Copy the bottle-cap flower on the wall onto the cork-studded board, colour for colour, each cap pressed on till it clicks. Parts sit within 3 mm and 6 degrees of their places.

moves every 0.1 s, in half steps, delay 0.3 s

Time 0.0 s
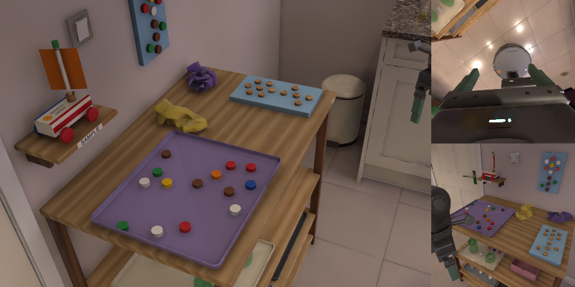C538 R628674497500600500581500558110e689565450

hold
B503501502
B510504509
B520509518
B530515527
B539519535
B547522542
R498500501 B552525548
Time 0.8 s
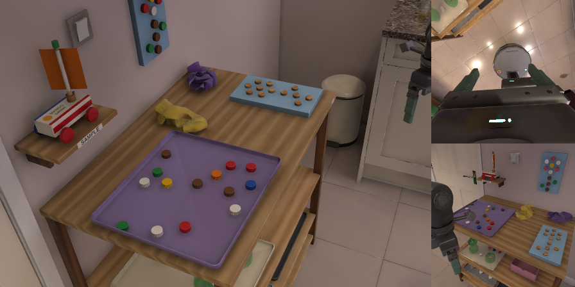C538 R618673497500600500578500562110e681565453

B556528552
B559530554
B560530554
B559529554
B556528552
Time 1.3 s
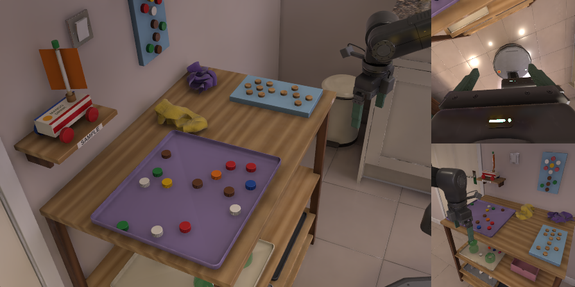C538 R579673495500600500566500575110e650565463

B552526548
B547523543
B540519537
B532515529
B523510520
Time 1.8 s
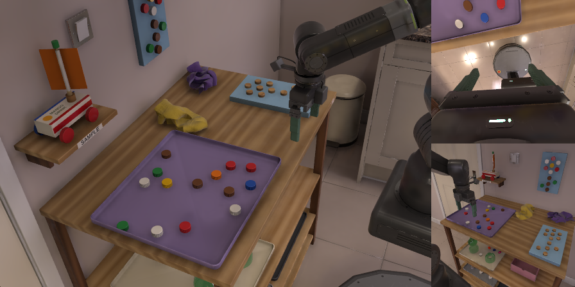C538 R540674485500600500550500586110e616565466

B512506511
hold
hold
hold
hold
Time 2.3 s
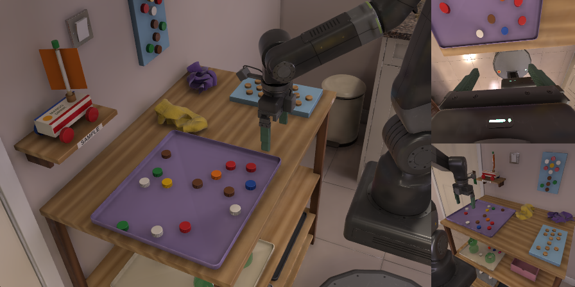C538 R527674479500600500545500590110e604565466

hold
hold
hold
R490510512500500500460
R480522526500500500460
R466538540500500500460
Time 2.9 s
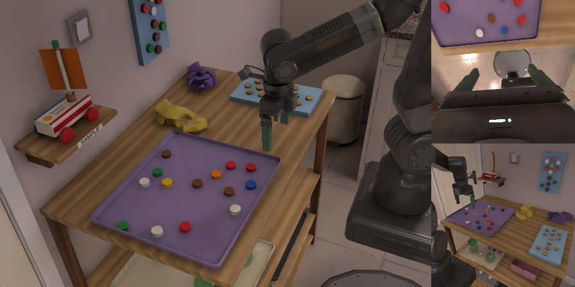C538 R527674479500600500545500589110e604565466

R456546550500500500460
R446554560500500500460
R444560566500500500474
R442562568
R442562568
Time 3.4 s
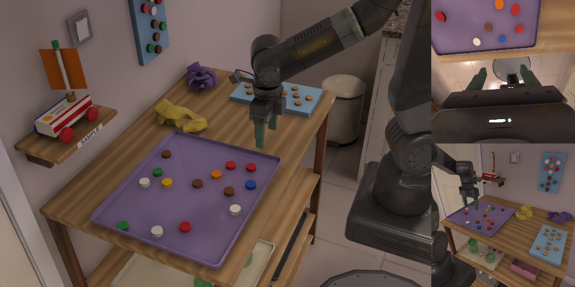C538 R520681487500600500545500589070e591566467

R444566564
R450570560
R460574548
R472574534
R484564518
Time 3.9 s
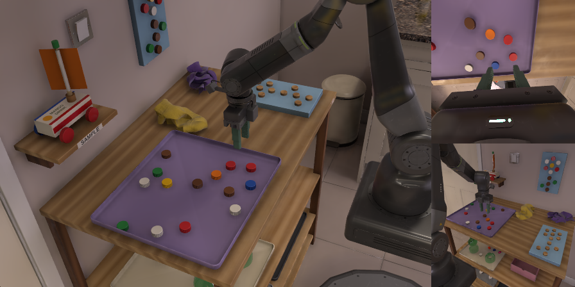C538 R503700506501600499545500589044e559577478

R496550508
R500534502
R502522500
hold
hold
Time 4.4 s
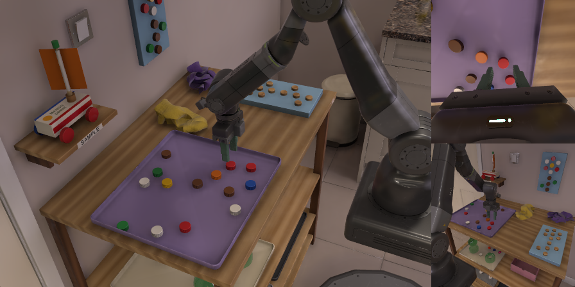C538 R498716513501600500545500589044e547585483

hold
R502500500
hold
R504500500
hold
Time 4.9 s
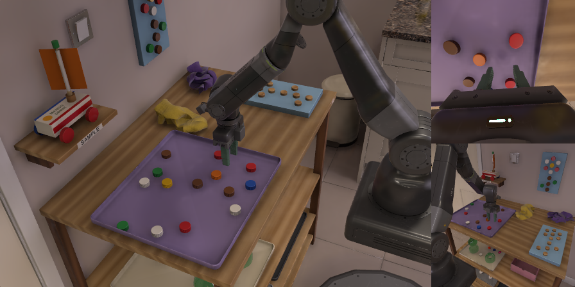C538 R498719513500600500545500589044e545587483

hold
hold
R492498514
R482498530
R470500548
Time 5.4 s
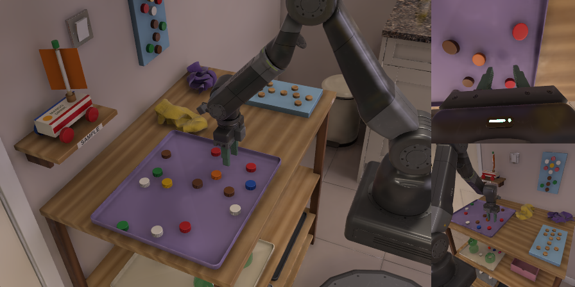C538 R498720513500600500545500589044e545587483

R464498558
R466500554
R474498542
R484498528
R490498518
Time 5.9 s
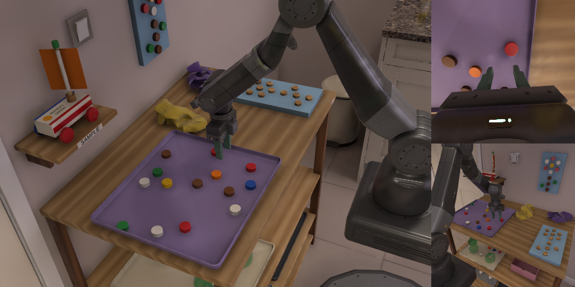C538 R491720524500600500545500589044e541592490

hold
hold
hold
hold
R500498500
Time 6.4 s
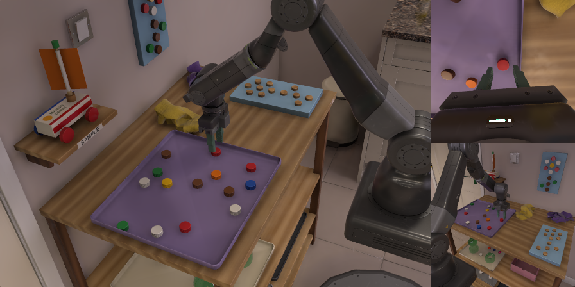C538 R487720530500600500545500589044e539594493

R500504502
R498516502
R498524502
R498524500
R500518500
R502512500
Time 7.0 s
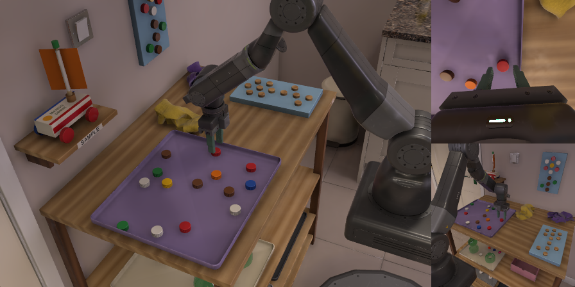C538 R487722530500600500545500589044e537596493

R502506500
hold
hold
hold
hold
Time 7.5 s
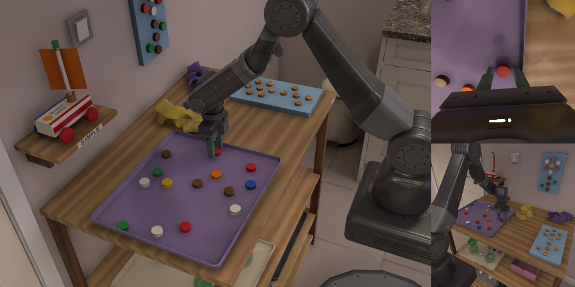C538 R486726530500600500545500589044e536598494

hold
R502498498
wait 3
R502498500500500500460
R502498500500500500460
R502498500500500500460
hold
hold
R502498500500500502471
hold
R502500498500500500500
R500490498
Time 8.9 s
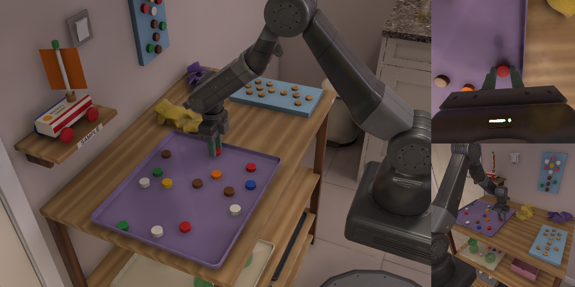C538 R486726530500600500545500589029e536597494

R500470500
R504446504
R506426510
R512422530
R520430560
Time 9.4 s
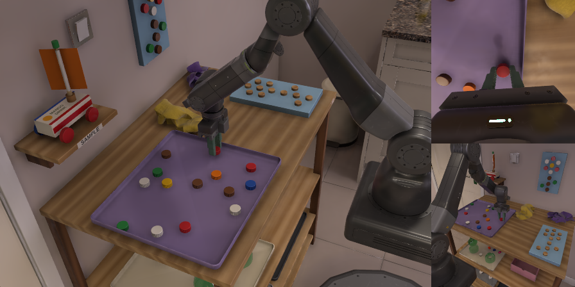C538 R486722530500600500545500590029e539594493

R530452586
R534478600
R536496604
R536500606
R536498606
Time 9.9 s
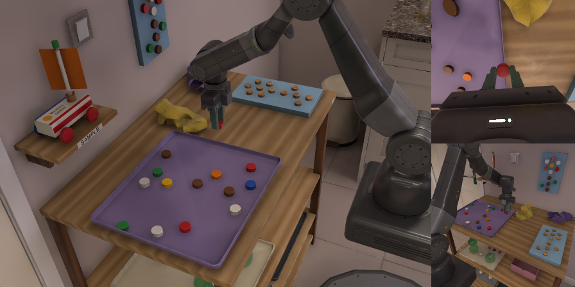C538 R491705545500600499545501590029e548590500

R536498606
R536500604
R536500604
R536498604
R536498604
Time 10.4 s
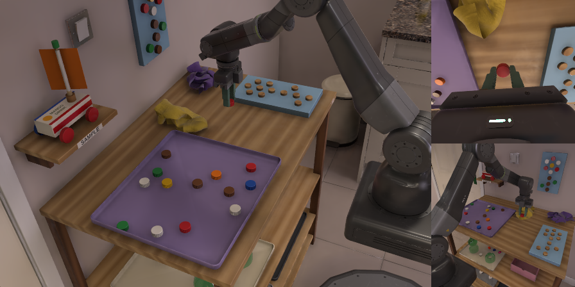C538 R501705574500600499545501590029e550596516

R534498604
R534500604
R534504598
R532512588
R524522568
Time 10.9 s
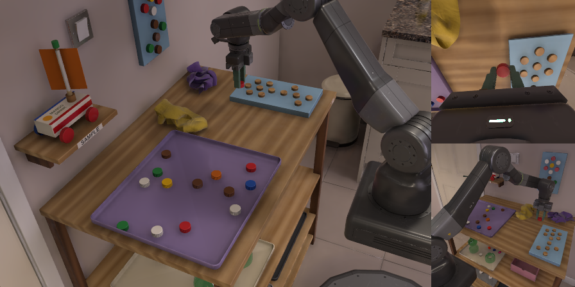C538 R510705603500600499545501590029e552608532

R514532544
R508532522
R504524506
R502514498
hold
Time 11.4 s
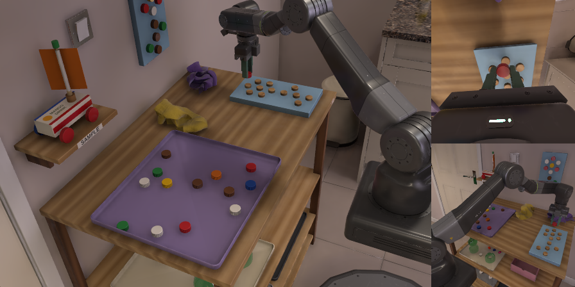C538 R517711622500600499545501590029e553621543

hold
R500498498
hold
R500502498
R500510498
R500518496
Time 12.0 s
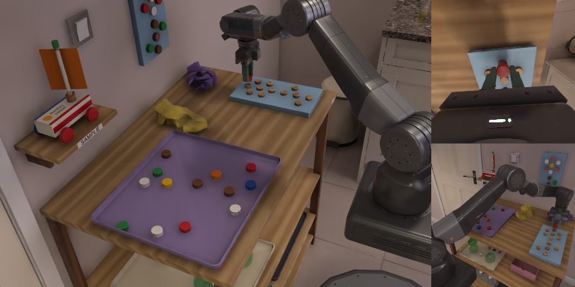C538 R517714623500600500545500590029e553622544

R500520496
R500518498
R502518498
R502518498
R500520498
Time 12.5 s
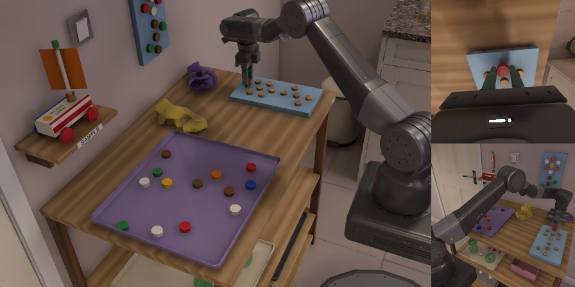C538 R517719623500600500545500589029e552624545

R500516498
R500520498
R500522500
hold
R500518500
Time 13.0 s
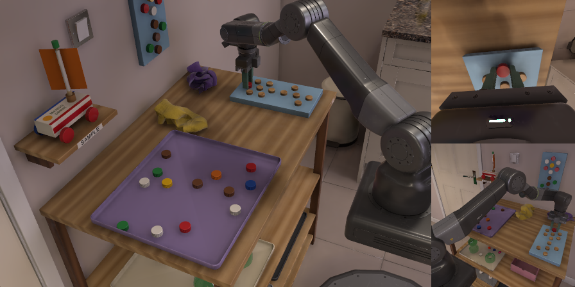C538 R517721623500600500545500590029e552626545

R500508498
R500502498
hold
hold
R502498498
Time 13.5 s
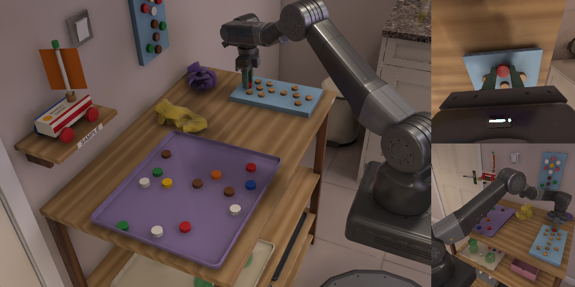C538 R517721623500600500545500590029e552626545

hold
hold
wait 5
R502498498500500500515
hold
hold
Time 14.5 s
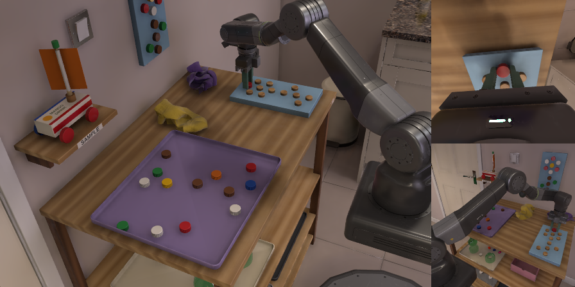C538 R517721623500600500545500590029e552625545

hold
hold
hold
R500494496
R500478498
R500460494
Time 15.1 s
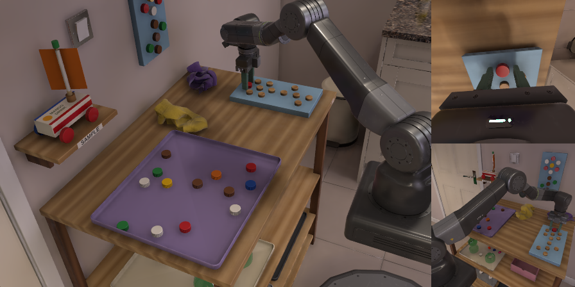C538 R517721623500600500545500590044e552625545

R498440480
R496430458
R494442428500498500500
R492464404
R490482392
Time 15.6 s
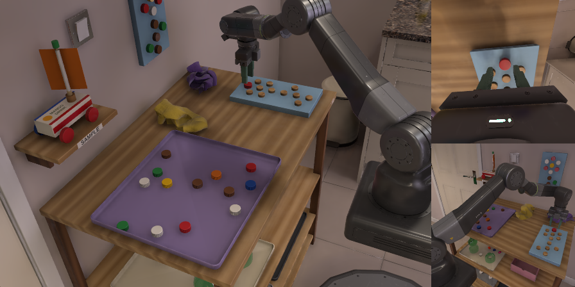C538 R516710619500600500545500589044e554617541

R488492388
R488498386
R490498388
R490498388500498500500
R490498388
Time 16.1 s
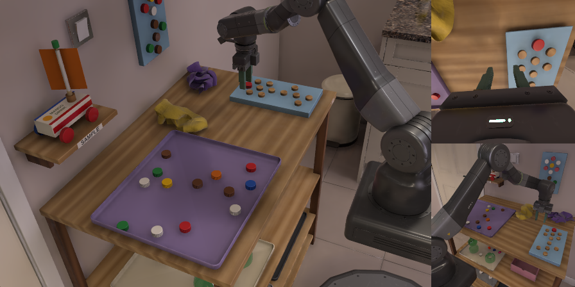C538 R513705591500600500544500590044e555598523

R490498388
R490498388
R490498388498498500500
R490498388
R488498390
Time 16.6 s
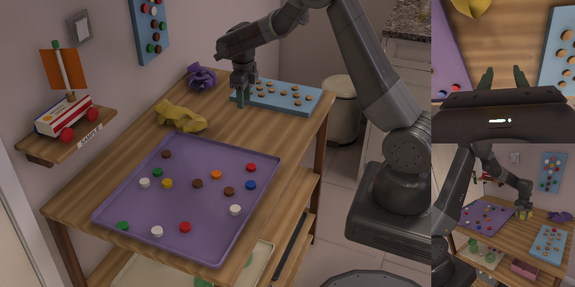C538 R510705561500600501543500590044e556587506

R490500390
R490500388
R490498388500498500500
R490498390
R490498390
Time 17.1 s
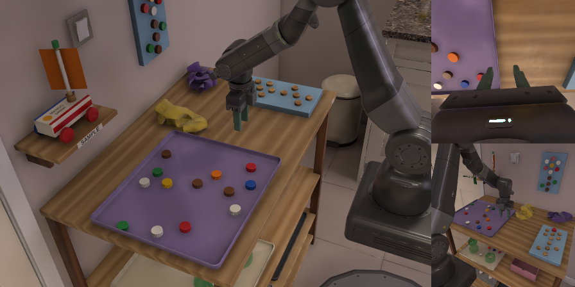C538 R507705531500600500542500591044e557580490

R490498390
R490498390
R490500390498498500500
R490500390
R490502390
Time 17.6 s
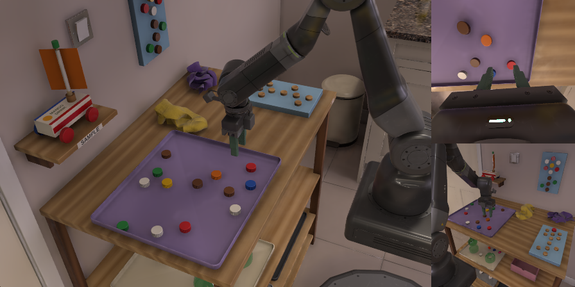C538 R503705501500600501542499591044e559577475

R490508394
R492526412
R494544432
R498552460498498500500
R500546484
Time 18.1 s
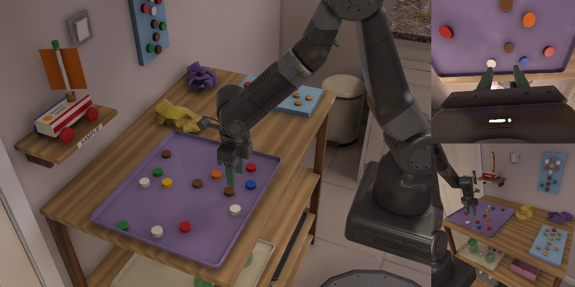C538 R500708473500600500541500591044e558577461

R502534498
R502522500500500502500
hold
hold
R502498502
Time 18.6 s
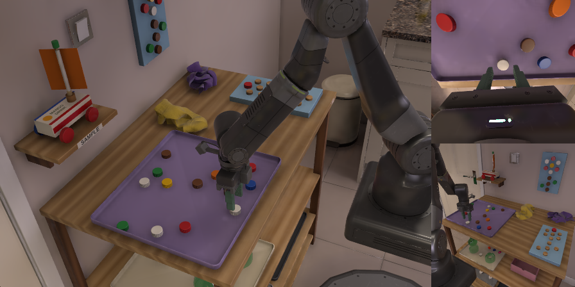C538 R500719467500600500540500592044e549582458

hold
R502500502
R502500504
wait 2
R502500500
R502510500
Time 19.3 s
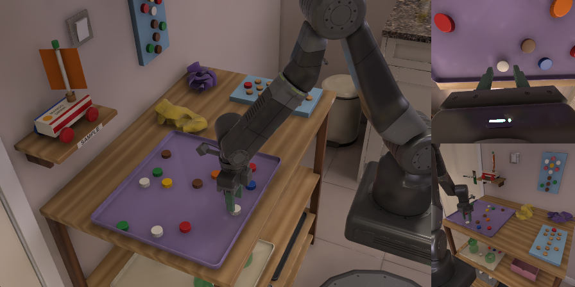C538 R500719467500600500540500592044e549583458

R500520500
R500524500
R502522500
R504518502
R502512502
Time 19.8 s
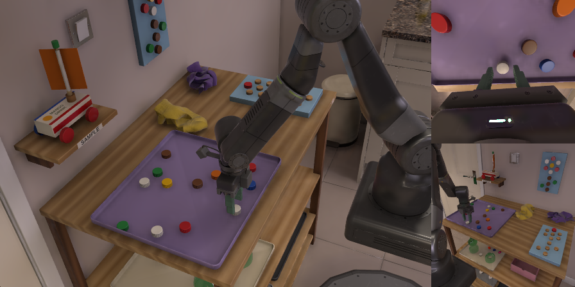C538 R500723467500600500540500592044e546585457

hold
hold
R502498500
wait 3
R502498500500500500460
R502498500500500500460
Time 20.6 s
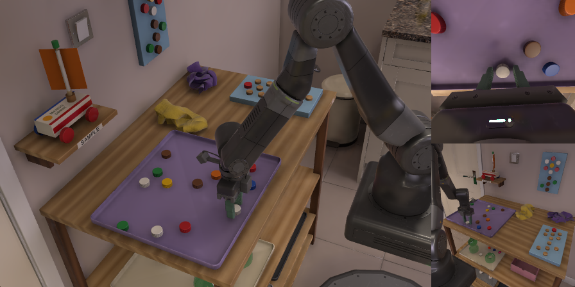C538 R500726467500600500540500592044e544586457

R502498500500500500460
R502500502500500500468
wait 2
R502488500
R502472500
R504448504
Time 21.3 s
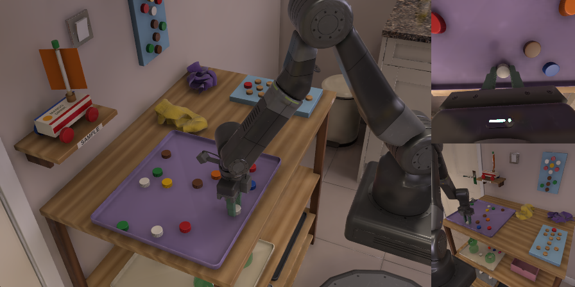C538 R500726467500600500540500592029e544586457

R504428510
R506422530
R510430560
R516450586
R518476600
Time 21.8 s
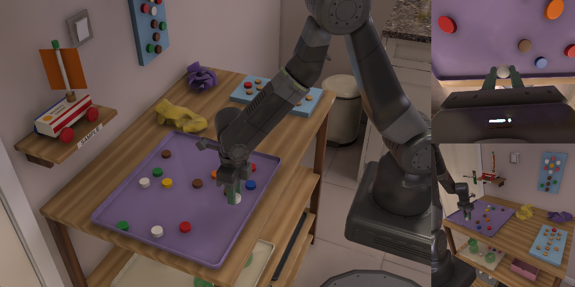C538 R500712470500600500540500592029e555579460

R518492606
R518498608
R520500608
R520500606
R520500606
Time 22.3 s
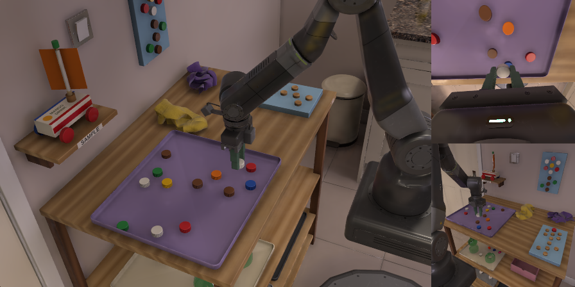C538 R504705496500600499540501592029e560576473

R520500606
R518500608
R518500606
R518498606
R518498606
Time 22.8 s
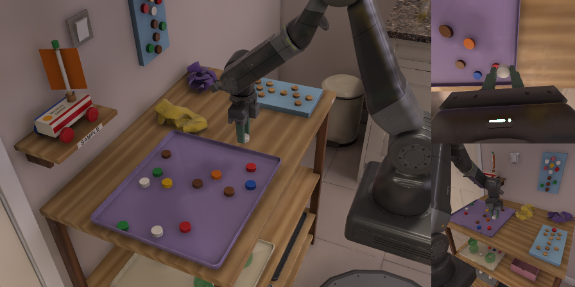C538 R509705522500600499540501592029e559578484

R520498606
R520500606
R520500606
R518500606
R518498604
